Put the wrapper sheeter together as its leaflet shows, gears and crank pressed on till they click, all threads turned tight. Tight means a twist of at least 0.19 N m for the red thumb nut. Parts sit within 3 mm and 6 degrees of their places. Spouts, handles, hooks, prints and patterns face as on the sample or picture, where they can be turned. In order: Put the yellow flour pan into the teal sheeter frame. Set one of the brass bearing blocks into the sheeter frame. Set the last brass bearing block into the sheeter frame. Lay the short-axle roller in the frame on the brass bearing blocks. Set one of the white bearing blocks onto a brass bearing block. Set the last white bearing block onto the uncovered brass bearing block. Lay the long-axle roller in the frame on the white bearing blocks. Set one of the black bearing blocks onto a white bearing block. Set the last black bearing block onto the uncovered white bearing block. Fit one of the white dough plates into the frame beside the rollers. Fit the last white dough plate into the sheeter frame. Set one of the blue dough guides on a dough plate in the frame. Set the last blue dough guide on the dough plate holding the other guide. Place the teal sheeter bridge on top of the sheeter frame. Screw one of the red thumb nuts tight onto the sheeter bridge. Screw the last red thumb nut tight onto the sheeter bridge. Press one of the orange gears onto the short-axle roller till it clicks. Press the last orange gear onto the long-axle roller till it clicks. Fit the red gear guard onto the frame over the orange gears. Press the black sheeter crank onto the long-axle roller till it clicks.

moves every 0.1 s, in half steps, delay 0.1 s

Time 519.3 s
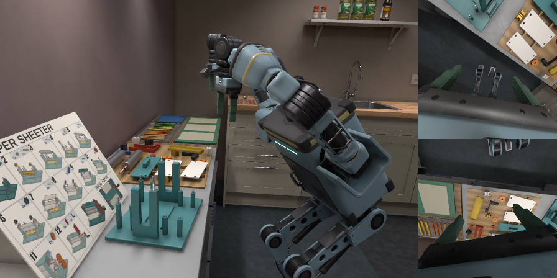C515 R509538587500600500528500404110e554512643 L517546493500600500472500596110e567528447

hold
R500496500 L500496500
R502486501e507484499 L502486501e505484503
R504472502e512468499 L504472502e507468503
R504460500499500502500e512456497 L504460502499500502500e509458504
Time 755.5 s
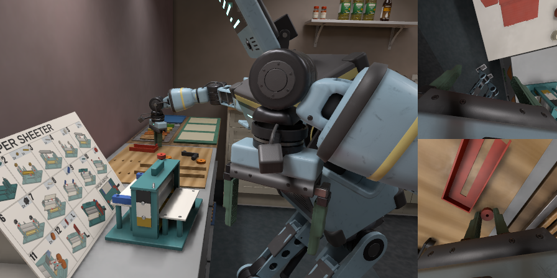C515 R438612613500600500442500581027e513540599 L526558344500600500414500551110e592534319

hold
R500500500500500500494
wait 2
R500490500
R501478498
R502462492500498500500
R502450481500492500500
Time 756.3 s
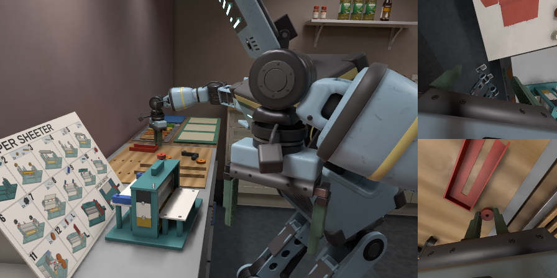C515 R439610613500600500442500581027e514540600 L526558344500600500414500551110e592534319

R506448459500484500500
R508452435500478500500
R512460417501472498500
R515466403499466497500
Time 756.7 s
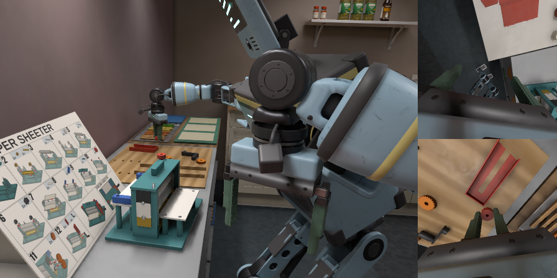C515 R440599604499600500434499575027e518539601 L526558344500600500414500551110e592534319

R516470397498464499500
R516470395498462499500
R516472395498462499500
R516472395498464499500
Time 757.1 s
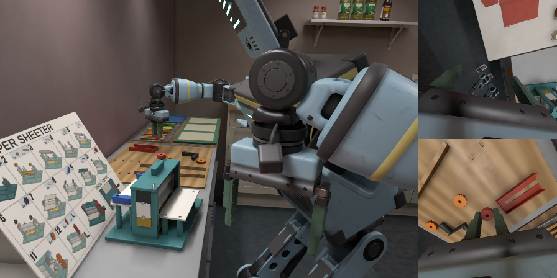C515 R443592583500600501416499554027e518538601 L526558344500600500414500551110e592534319

R516472395498464499500
R515472394500462500500e467482485 Le499500502
R516470395500462500500
R515468392498462499500
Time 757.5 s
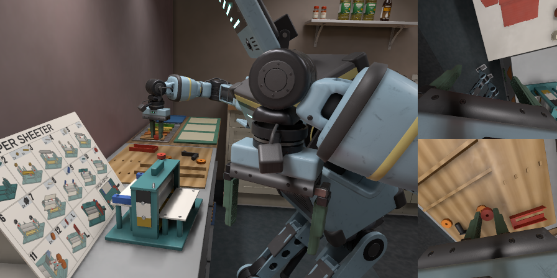C515 R447586560500600500404500529027e513536599 L526558344500600500414500551110e592534319

R516472395499464497500
R516472397501464498500
R516472397500464500500
R516470397498464499500e443468453
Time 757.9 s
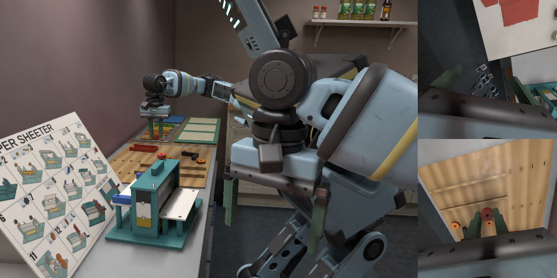C515 R451578534500600501400500498027e499530591 L526558344500600500414500551110e592534319

R516470395498462499500e442466449
R515470394498462499500e441468441
R514472396498464499500e444466436
R516470397498464499500
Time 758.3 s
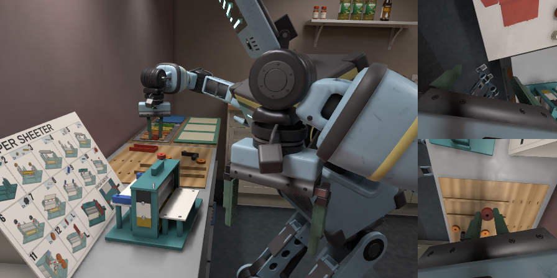C515 R454572511501600500405501470027e487523578 L526558344500600500414500551110e592534319

R516472395500464500500
R516478395500464500500
R515484394498464499500
R515490394498462499500e460482411
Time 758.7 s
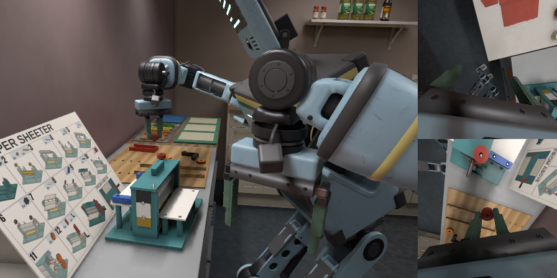C515 R457567491500600501414501448027e478518565 L526558344500600500414500551110e592534319

R515496394497462501500e467482407
R515500394499464502500e472486405
R517504393498464499500
R517506393498464499500
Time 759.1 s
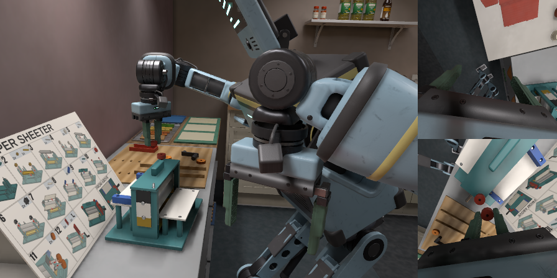C515 R461566468500600500432500427027e470515544 L526558344500600500414500551110e592534319

R515504392500464500500
R515504392499464502500
R515504392497464501500e502504397
R515506394498464499500e511500397
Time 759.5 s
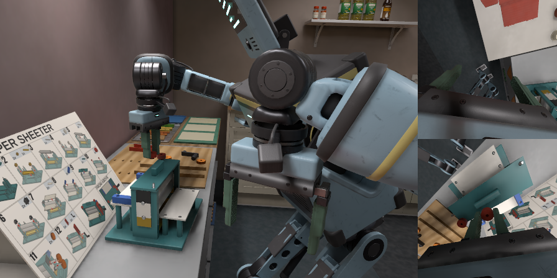C515 R465567441501600500458501409027e467516515 L526558344500600500414500551110e592534319

R515506403498466499500e515506403
R513504416499472502500e518508416
R508502440499480502500
R505500462498486499500
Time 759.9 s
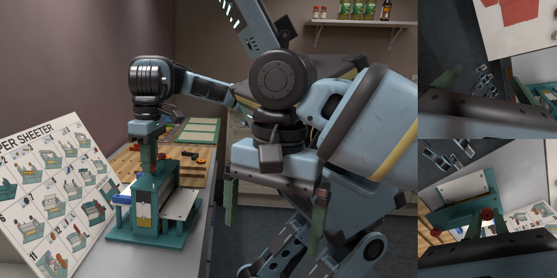C515 R468568423501600501478501402027e470517500 L526558344500600500414500551110e592534319

R501500483498494499500
hold
R500500500
hold
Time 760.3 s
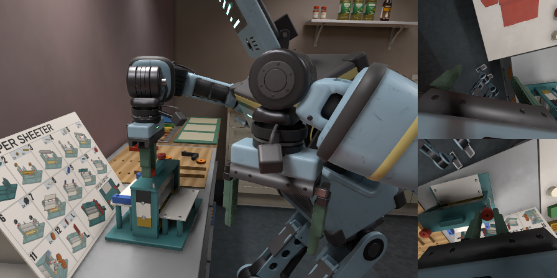C515 R468568418501600500484500401027e472518495 L526558344500600500414500551110e592534319

hold
R504504502
R508506502
R511512501499500502500
R511516501
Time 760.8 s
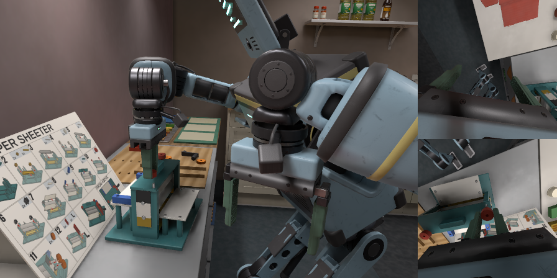C515 R470569418501600500484500401027e471518495 L526558344500600500414500551110e592534319

R508516502
R502516501
R500516500
R500514500
